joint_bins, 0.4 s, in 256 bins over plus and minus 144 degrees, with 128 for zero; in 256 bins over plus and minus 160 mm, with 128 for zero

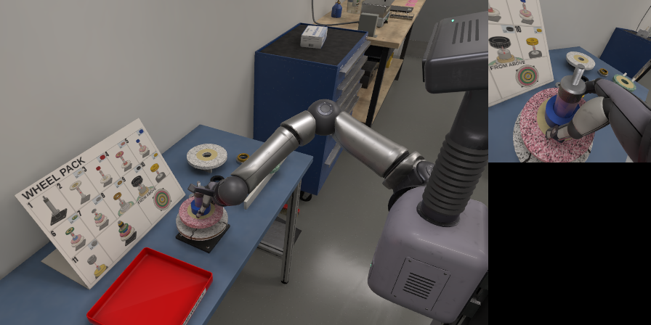R joints 110 19 58 95 61 78 -20, 598 -42 115, 49 21 -85, 39 -92 0, 65, tips 13 1 105, 20 78 106, 5 80 105, -9 34 55. Torso joints 726. Base. Camera 140 557 806, 38 -71 -59, -88 -47 0

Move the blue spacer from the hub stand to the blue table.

128 128 128 128 128 128 128 213 128 128 128 128 127 128 128 126 128 128 128 128 128 128 128 128
